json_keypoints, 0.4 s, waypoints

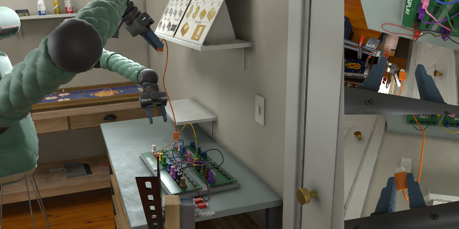R 633 -232 600, 62 -6 -78, -20 95 -23, 19. L 664 -53 276, -3 -71 -71, 100 -4 0, 49. Base. Camera 262 -1561 745, 28 92 -28, 95 -31 -5
{"right": {"points": [558.3, -224.3, 693.0, 637.1, -250.2, 604.1, 629.4, -213.2, 595.0]}, "left": {"points": [667.3, 31.7, 360.9, 698.0, -54.7, 276.2, 629.2, -51.8, 276.3]}, "base": [0.0, 0.0, 0.000]}

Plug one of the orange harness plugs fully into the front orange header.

{"right": {"points": [558.3, -224.8, 692.9, 635.3, -241.6, 601.8, 631.3, -222.6, 597.1]}, "left": {"points": [667.8, 32.2, 360.4, 698.5, -54.2, 275.6, 629.7, -51.3, 275.7]}, "base": [0.0, -0.1, 0.000]}
